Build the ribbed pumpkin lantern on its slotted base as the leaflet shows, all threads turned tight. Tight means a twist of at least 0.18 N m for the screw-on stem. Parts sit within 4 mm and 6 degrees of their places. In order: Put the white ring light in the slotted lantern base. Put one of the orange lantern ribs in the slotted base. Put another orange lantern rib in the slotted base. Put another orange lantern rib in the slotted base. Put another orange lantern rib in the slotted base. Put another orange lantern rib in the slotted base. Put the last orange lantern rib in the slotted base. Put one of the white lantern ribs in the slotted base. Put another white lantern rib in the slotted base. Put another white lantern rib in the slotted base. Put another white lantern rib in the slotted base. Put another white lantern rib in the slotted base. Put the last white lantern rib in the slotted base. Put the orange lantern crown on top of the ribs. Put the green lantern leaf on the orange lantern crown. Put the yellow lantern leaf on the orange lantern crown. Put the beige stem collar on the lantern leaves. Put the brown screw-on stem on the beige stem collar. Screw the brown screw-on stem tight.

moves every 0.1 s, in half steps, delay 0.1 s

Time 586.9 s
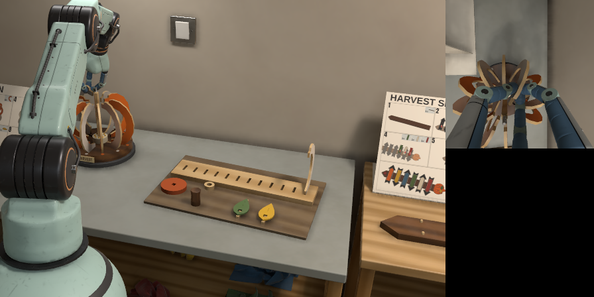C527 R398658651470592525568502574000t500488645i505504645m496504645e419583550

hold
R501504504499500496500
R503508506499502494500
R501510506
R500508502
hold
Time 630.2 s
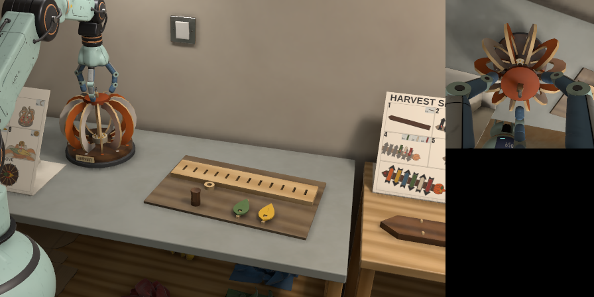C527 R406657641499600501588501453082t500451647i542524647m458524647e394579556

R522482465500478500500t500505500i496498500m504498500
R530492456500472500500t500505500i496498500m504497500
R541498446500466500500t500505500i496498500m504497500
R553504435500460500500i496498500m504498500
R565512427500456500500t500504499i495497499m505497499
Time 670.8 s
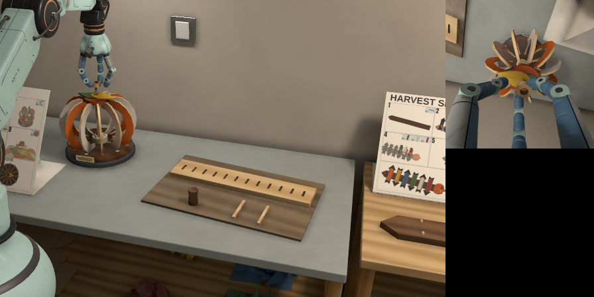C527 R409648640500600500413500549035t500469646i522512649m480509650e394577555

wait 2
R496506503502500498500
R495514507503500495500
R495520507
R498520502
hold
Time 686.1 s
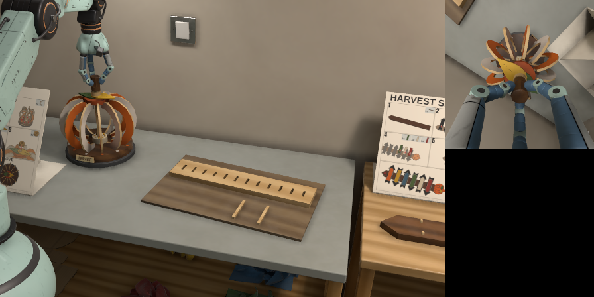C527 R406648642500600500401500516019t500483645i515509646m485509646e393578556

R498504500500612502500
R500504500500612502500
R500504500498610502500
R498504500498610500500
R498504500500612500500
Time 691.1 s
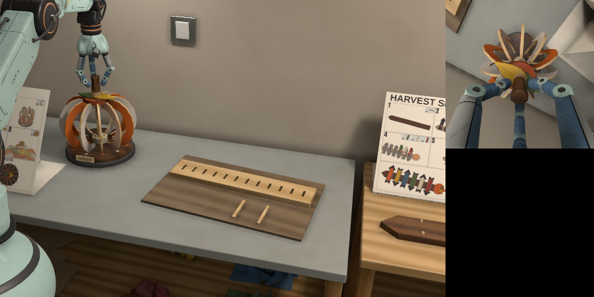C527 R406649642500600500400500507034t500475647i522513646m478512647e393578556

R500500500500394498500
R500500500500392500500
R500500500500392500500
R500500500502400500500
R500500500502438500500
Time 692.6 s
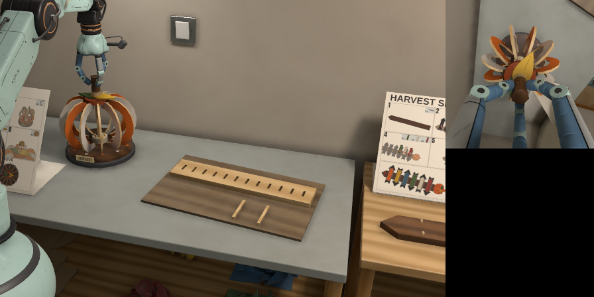C527 R406648642500600500457500410023t500480647i518510646m483509647e393578556

Rt500518490i478488486m522488485
R500500500500508500500m520489487
R500498500500546500500
R500498498500586500500t500516492
R500498498500606500500
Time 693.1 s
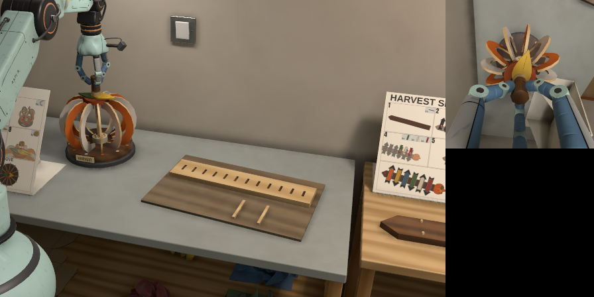C527 R406649642500600500437500422019t500482645i516509645m485508645e393578556

R500498498500608500500i480489488
R500498498500612500500
R500498498500610502500
R500498498500610502500
R500498498500610502500
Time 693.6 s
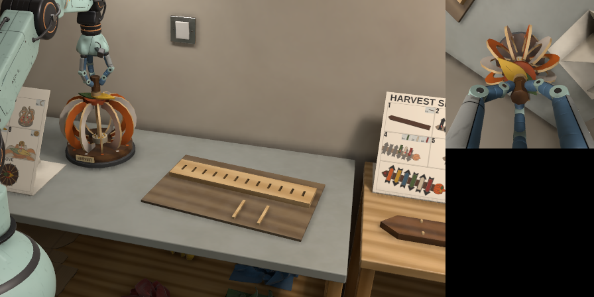C527 R406649642500600500401500514019t500482645i516509645m485508645e393578556

R500498498500608500500
R500498498500608500500
R498498498500610502500
R498498498500610502500
R498498500500610502500
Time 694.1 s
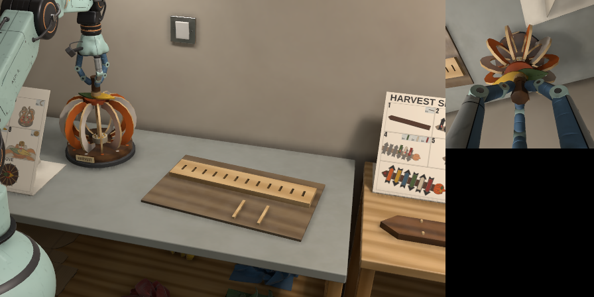C527 R406649642500600500461500592019t500482645i516509645m485509645e393578556

R498498500500608502500
R498498500500610502500
R498498500500610500500
R498498500500608500500
R498498500500610502500
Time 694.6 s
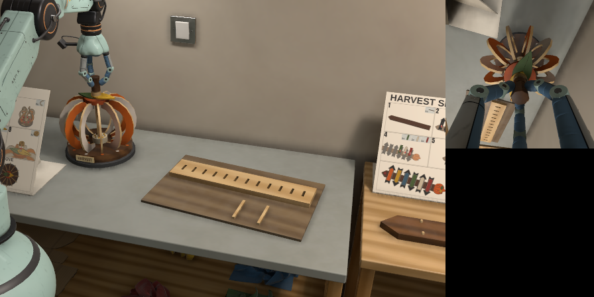C527 R406649642500600500558500581019t500482645i516509645m485509645e393578556

R498498500500610502500
R498498500500612500500
R498498500502608500500
R500498500502610500500
R500498500500610502500
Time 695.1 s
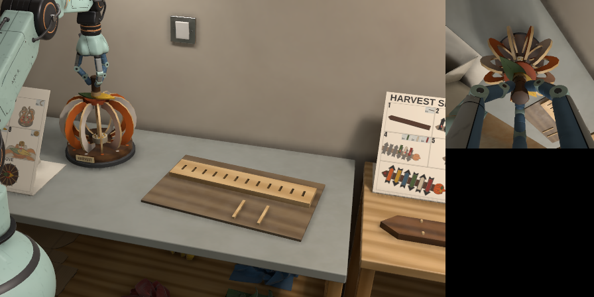C527 R406649642500600500600500492019t500483645i516509645m485509645e393578556

R500498500500608502500
R500498500500610500500
R500498500500608500500
R500498500500608500500
R500498500500604500500
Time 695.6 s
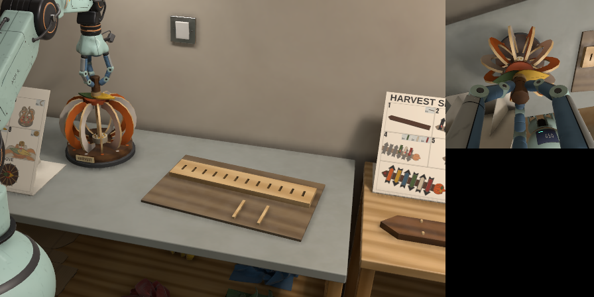C527 R406649642500600500545500411019t500482645i516509645m485509645e393578556

R500498500500564500500
R500498500500524500500
hold
hold
hold
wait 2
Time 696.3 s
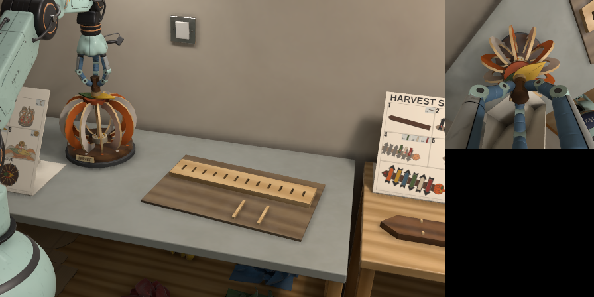C527 R406649642500600500507500400019t500482645i516509645m485509645e393578556

R502496500
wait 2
R500496498500490500500t500508496i489494494m510494494
R500496498500476500500t500499500i499500500m501500500
R500498500500442500500t500498500i502501500m498501500
R500498500500410500500t500497500i504501500m498502500
R500500500500396500500
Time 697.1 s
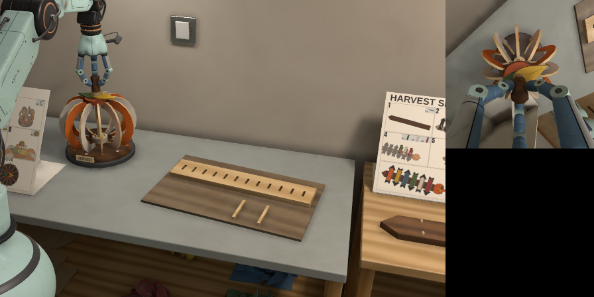C527 R406649642500600500529500404023t500481646i517511646m483509646e393578556

R500500500500394500500
R500500500500390500500t500498500m498502500
R500500500500392500500t500498501i501501501m497502501
R500500500500392500500t500497501i502501501m497502501
R500500500502394500500
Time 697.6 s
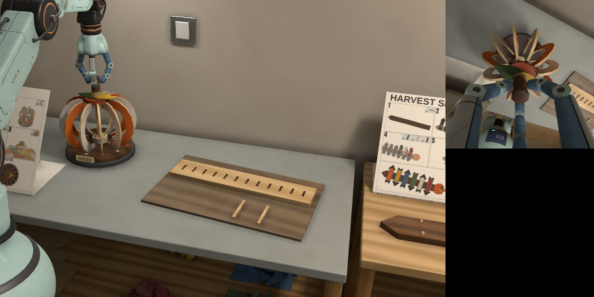C527 R406649642500600500596500473029t500477646i520511645m481511645e393578556

R500500500502394498500
R500500500500392498500
R500502500498392500500m499501500
R502502500500392500500
R500500500500392500500
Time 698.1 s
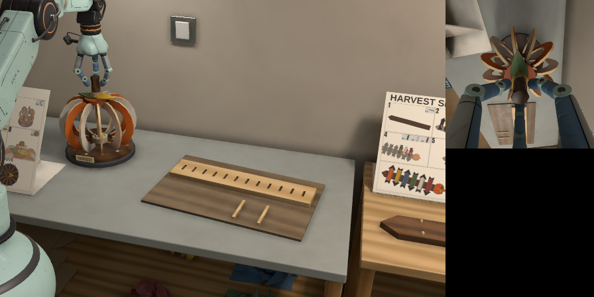C527 R406649642500600500574500567033t500475646i521512646m479512646e393578556

R500498498500392498500
R500500500500394498500
R500500500500394500500
R500500500500390500500
R500500500500392498500
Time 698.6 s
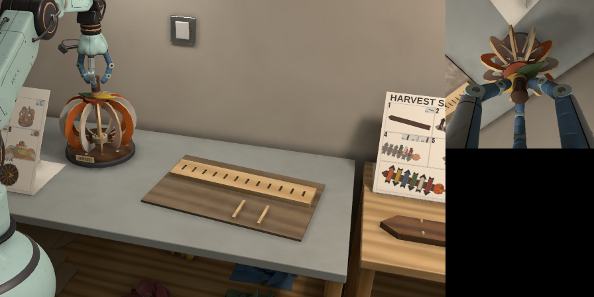C527 R406649642500600500482500598034t500475646i521512646m478513646e393578556

R500500500500392498500
R500500500500392500500
R500500500500394500500
R500500500500394498500
R500500500500392498500
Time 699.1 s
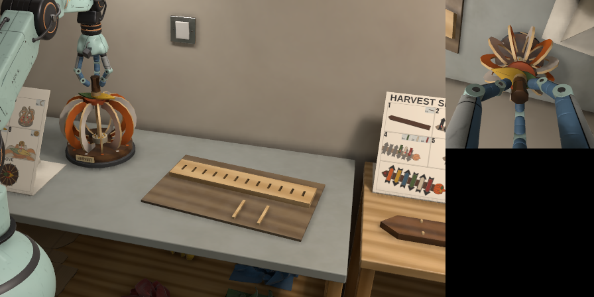C527 R406649642500600500407500536034t500475646i521512646m478513646e393578556

R500500500500392500500
R500500500500394500500
R500500500500392500500
R500500500500392498500
R500500500502400498500
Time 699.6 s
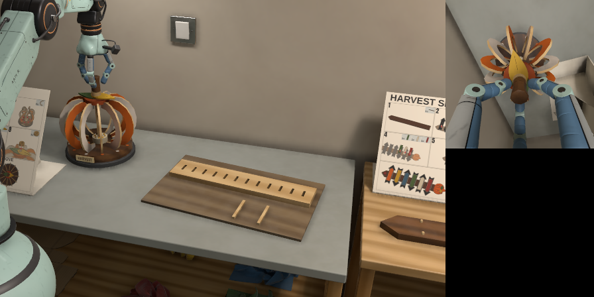C527 R406649642500600500420500440034t500475646i521512646m478513646e393578556

R500498500502438500500
R500498500500476500500
hold
hold
hold
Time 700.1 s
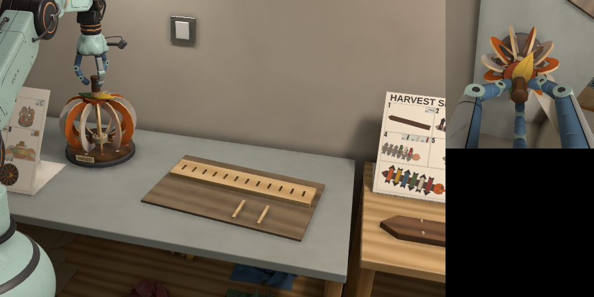C527 R406649642500600500457500410034t500475646i521512646m478513646e393578556

hold
R500502500
hold
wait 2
Rt500511500i491495500m509494500
hold
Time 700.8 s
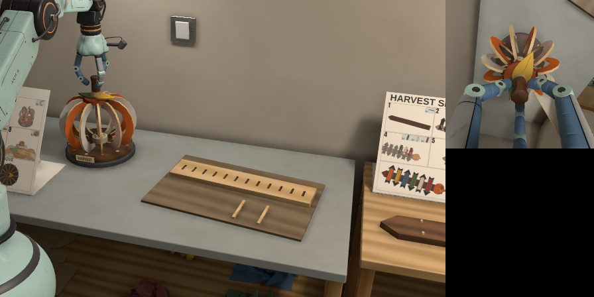C527 R406649642500600500457500410033t500476646i521512646m478513646e393578556

Rt500502499i497498499m503498499
Rt500506496i491495495m508495495
Rt500514492i482490489m517490489
Rt500518491i478487486m521488487
R500498500500524500500
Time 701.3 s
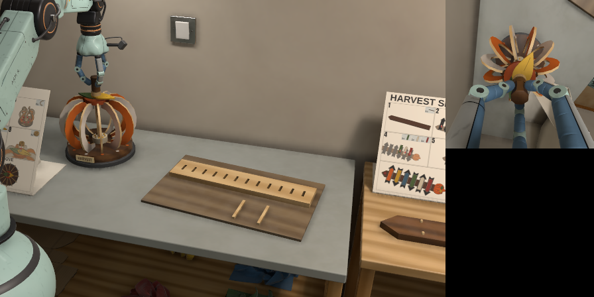C527 R406649642500600500457500410020t500482646i516509646m484509645e393578556

R500498500500568502500
R500498498500598502500t500514493i482490489m516491490
R500498498500610500500m517490490
R500498500500610500500t500516491i479488487m519489488
R500498500500610502500
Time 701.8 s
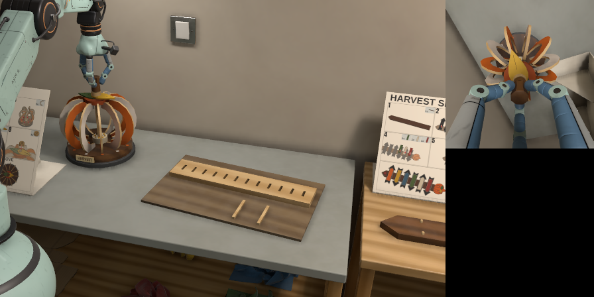C527 R406649642500600500407500463019t500482646i516509646m485509645e393578556

R500498498500608502500
R500498498500608500500
R500498498500612500500
R500498498500610502500
R500498500500610502500
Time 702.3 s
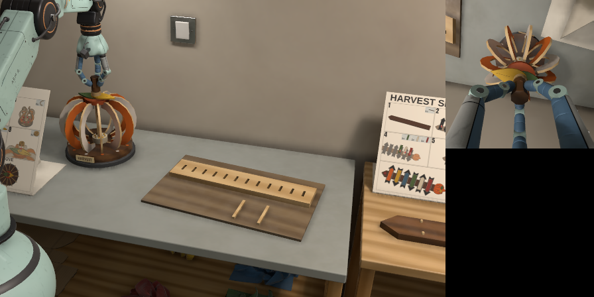C527 R406649642500600500420500560019t500482645i515509646m485509645e393578556

R500498500500610502500
R500498498500610500500
R500498498500610500500
R500498500500612502500
R500498500500610502500
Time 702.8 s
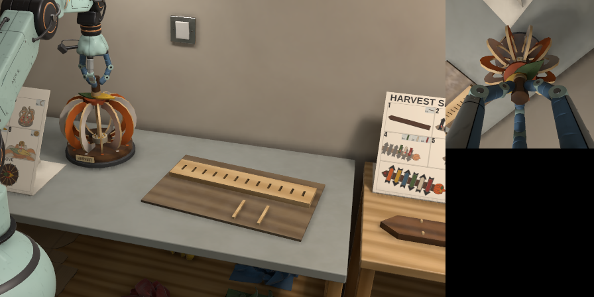C527 R406649642500600500510500600019t500482645i516509646m485509645e393578556

R500498500500610500500
R498498500500610500500
R500498500500612502500t500516492i480487486
R500498500500610502500
R500498500500608500500
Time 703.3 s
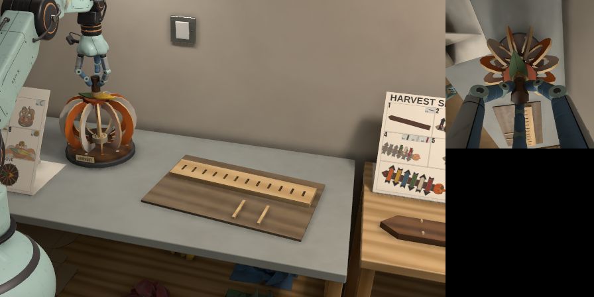C527 R406649642500600500591500542019t500482645i516508645m485509645e393578556

R500498500500608500500
R500498500500610500500
R500498500500608500500
R500498500500610500500
R500498500500608500500
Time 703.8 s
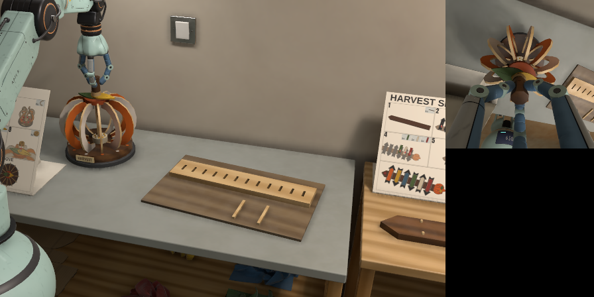C527 R406649642500600500583500445019t500482645i516508645m485509645e393579556

R500498500502610500500
R500498500502608500500
R500498500500586502500
R500498500500542502500
R500498500500512500500
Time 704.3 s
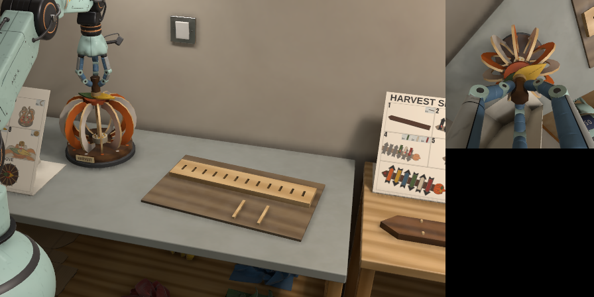C527 R406649642500600500509500400019t500482645i516508645m485509645e393578556

hold
hold
R500498500500490500500t500508496i489493494m509494495
R500498500500476500500t500499500i499500500m501500500
R500498500500442500500t500498500i502501500m498501500
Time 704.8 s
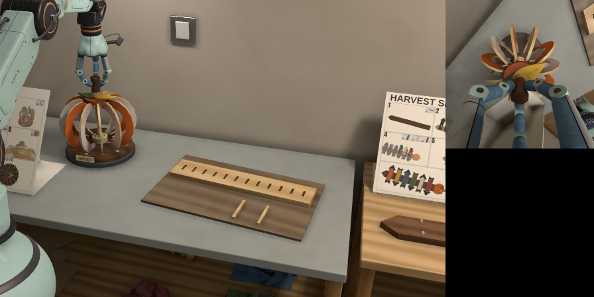C527 R406649642500600500513500401020t500482645i516509646m484509645e393578556

R500498500500410500500t500496500i504501500m497502500
R500500500500396498500
R500502500500392498500t500498500
R500500500500394500500t500499500i502501500m498501500
R500500500500392500500t500498501i502502501m498502501
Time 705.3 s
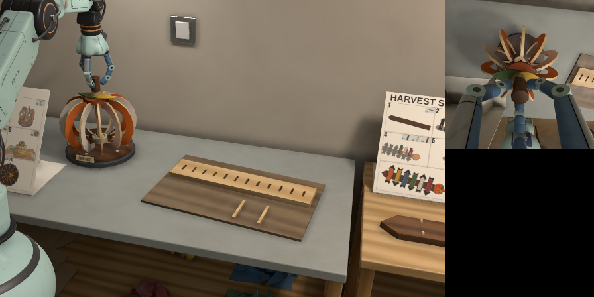C527 R406649642500600500584500446028t500478646i520510646m481510645e393578556

R500500500500394500500m498502501
R500500498500390500500t500498501
R500500500500392500500
R500500500500394498500m499500500
R500500500500392498500
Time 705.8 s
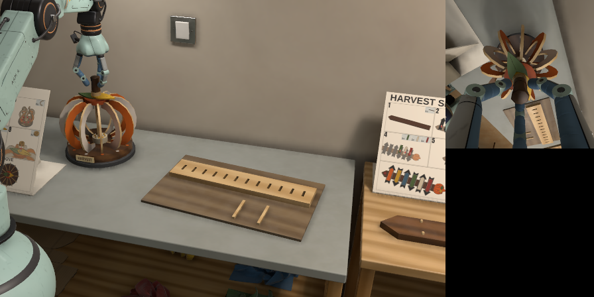C527 R406649642500600500591500542033t500475647i521512647m479512646e393578556

R500500500500394500500m499500500
R500500500500392500500
R500500500500392500500
R500500500500392500500
R500500500500394498500
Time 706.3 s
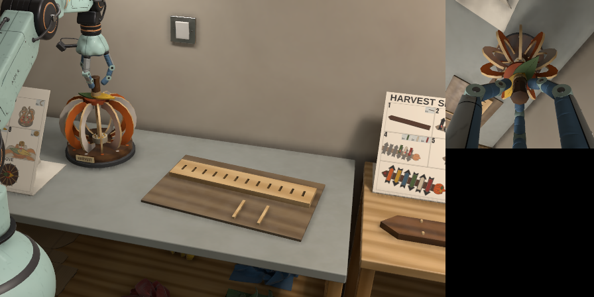C527 R406649642500600500512500599033t500475647i521512647m478512646e393578556

R500500500500392498500
R500500500500392500500
R500500500500392500500
R500500500500392498500
R500500500500392498500
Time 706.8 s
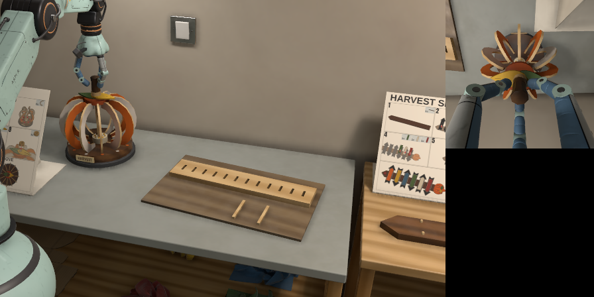C527 R406649642500600500422500563033t500475647i521512647m478512646e393578556

R500500500500394500500
R500500500500392500500
R500500500500392500500
R500500500500390498500
R500500500502394498500
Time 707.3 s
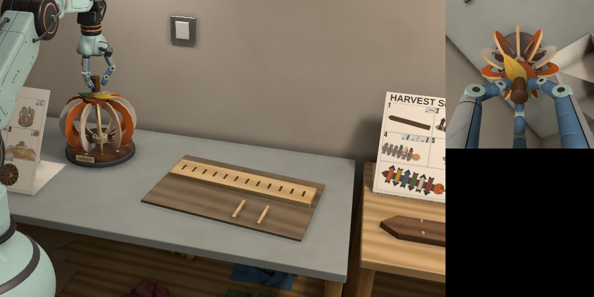C527 R406649642500600500406500467033t500475647i521512647m478512646e393578556

R500500500500392500500
R500500500500400500500
R500500500500438500500
R500498500500476500500
hold
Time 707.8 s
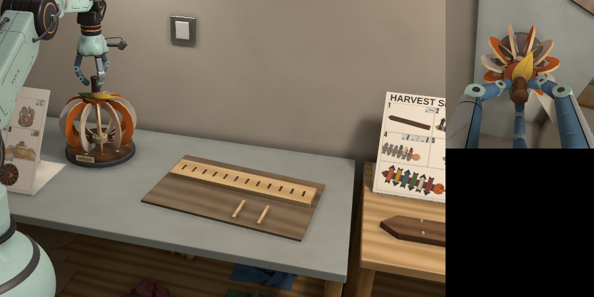C527 R406649642500600500456500410033t500475647i521512647m478512646e393578556

hold
Rt500506500i495497500m505498500
Rt500503499i498499499m502499499
Rt500508497i490494496m510494496
Rt500505500i496498500m504498500
Rt500498501i500501501m502499501
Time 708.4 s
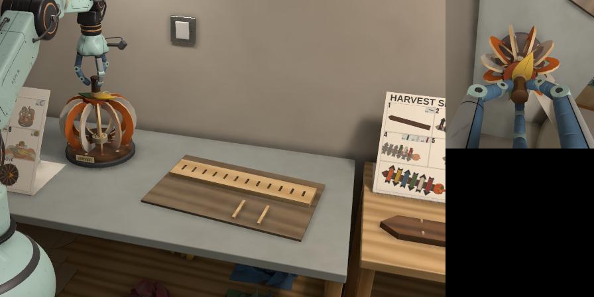C527 R406649642500600500457500410024t500480646i517510645m482510645e393578556

Rt500503499i495498498m503498499
Rt500511494i486492491m513492492
Rt500518491i478487486m521488487
R500500500500508500500i479488487
R500500500500546500500t500515492
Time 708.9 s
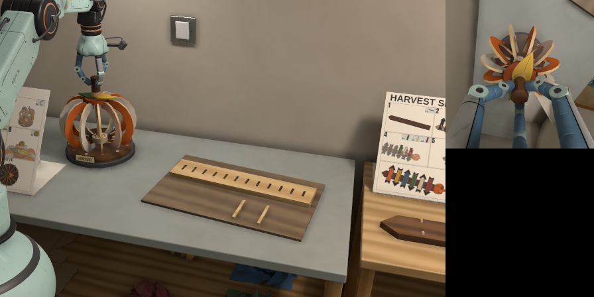C527 R406649642500600500457500410020t500482645i515509645m485509645e393578556

R500500500500586500500m519489488
R500500500500604500500
R500500500500608500500
R500500500500610500500
R500500498500610502500
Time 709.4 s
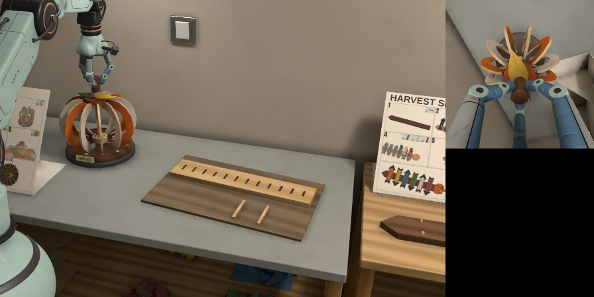C527 R406649642500600500407500462019t500482645i515509645m485509645e393578556

R500500498500608502500
R500500500500610500500
R500500500500608500500
R500500498500608502500
R500500498500610502500
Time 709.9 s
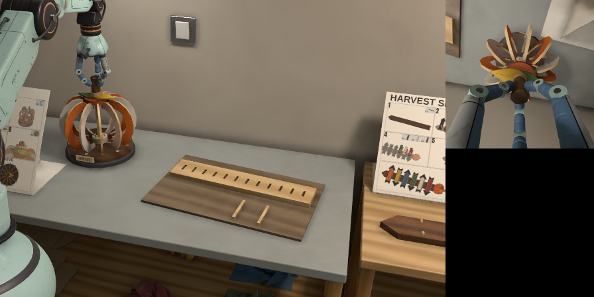C527 R406649642500600500420500560019t500482645i515509645m485508645e393578556

R500500498500610502500
R500500498500610500500
R500500500500612500500
R500500500500610502500
R500500498500610502500
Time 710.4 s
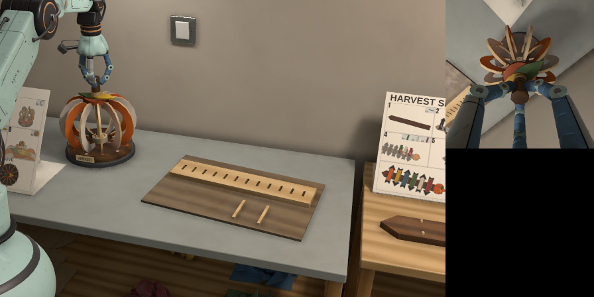C527 R406649642501600500510500599019t500482645i515509645m485509645e393578556

R500500498500610502500
R498500500500612500500
R500500500500612500500
R500500500500610502500
R500500500500608502500
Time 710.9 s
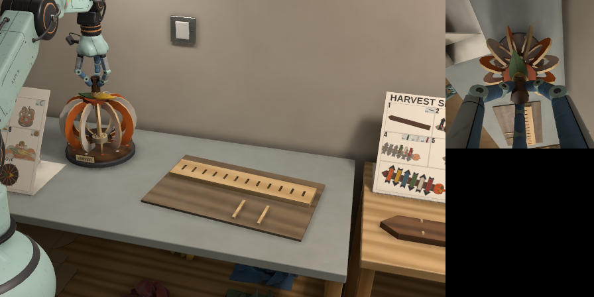C527 R406649642500600500591500541019t500482645i515509645m485509645e393578556

R500500500500610500500
R498500500500610500500
R498500500500610502500
R500500500500608502500
R500500500500610500500
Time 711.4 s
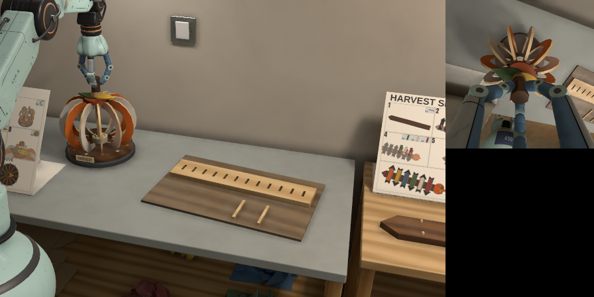C527 R406649642500600500583500445019t500482645i515509645m485509645e393578556

R500500500500610500500
R500500500500600500500
R500500500500566500500
hold
Ri479490487m519490488
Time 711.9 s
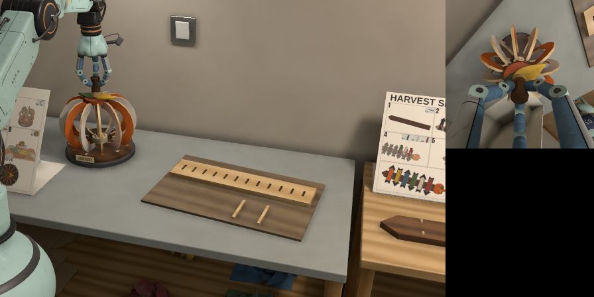C527 R406649642500600500509500400019t500482645i515509645m485509645e393578556

hold
Rt500511495i484492491m515492492
R500498500500492500500t500504499i494497498m505497498
R500500500500478500500t500499500i501500500m499500500
R500500500500444500500t500497500i503501500m498502500
R500500500500412500500t500495500i504502500m497503500
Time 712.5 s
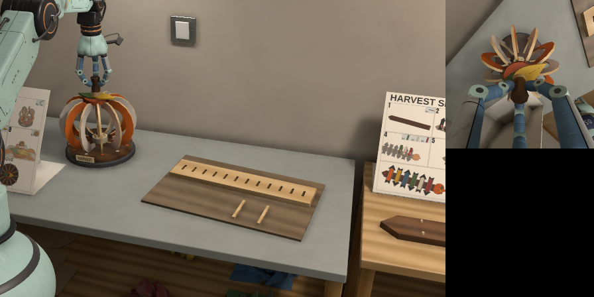C527 R406649642500600500515500401021t500481646i516510646m484509645e393578556

R500500500500398500500t500489500i510505500m491506500
R500500500500396500500t500491501i509505501m491505501
R500500500500394500500
R502502500500392500500
R502502500500396500500
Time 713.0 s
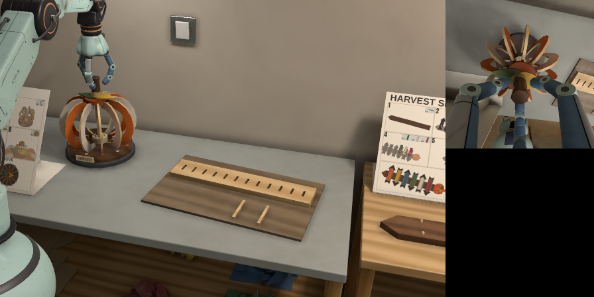C527 R406649642500600500588500452043t500470646i526515646m475515646e393578556

R502502500500396500500
R500502502502394498500
R500502502502392498500
R500502502500394500500
R500502502500394500500
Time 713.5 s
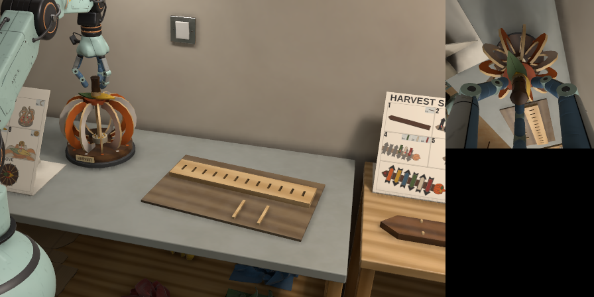C527 R406650642500600500588499547045t500470646i527515646m474515646e393578556

R498502502500396500500
R498502502500392498500
R498502502500394498500
R496502503500396500500
R496502501500394500500
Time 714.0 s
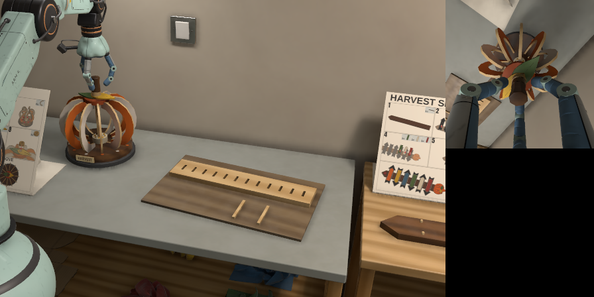C527 R406650642500600500509500600045t500470646i527515646m474515646e393579556

R496502501500394498500
R496502499500396498500
R496502499500396498500
R497502496500396500500
R497502496500396500500
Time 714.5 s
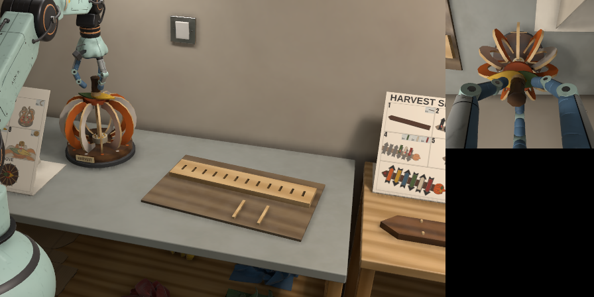C527 R405651642500600500421500561045t500470646i527515646m474515646e393579556

R499502496500394498500
R499500494500394498500
R499500494500394500500
R501500496500402500500
R502502498500440500500
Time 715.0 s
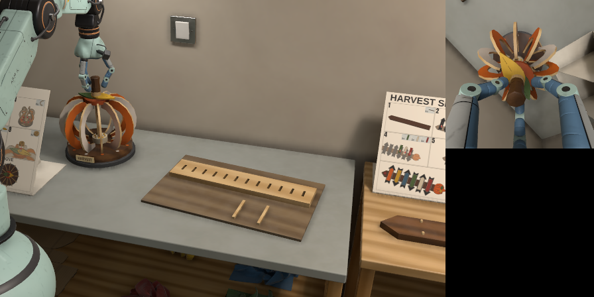C527 R405651641500600500405500468045t500470646i527515646m474515646e393577555

R500500500500478500500
R500500500
hold
Rt500506500i495497500m504498500
Rt500512500i490494500m509495500
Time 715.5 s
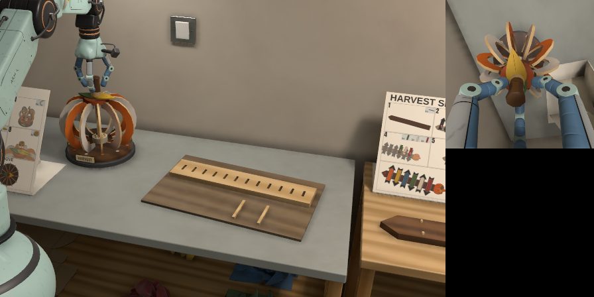C527 R405651641500600500418500443045t500470646i527515646m474515646e393577555

Rt500512500i490494500m509495500
Rt500499500i490494500m510494500
Rt500500499i493496500m507496500
Rt500508497i496498497m504498498
Rt500517494i490494492m510494493
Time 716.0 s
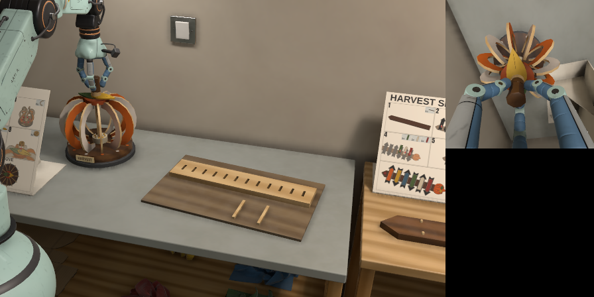C527 R405651641500600500418500443023t500474647i514508647m485508647e393577555

Rt500523490i482490487m517490488
R498500498500508500500t500523490i482489488m517489488
R496498501500546500500t500522490
R494498503500588500500i484488489
R495498505500608502500
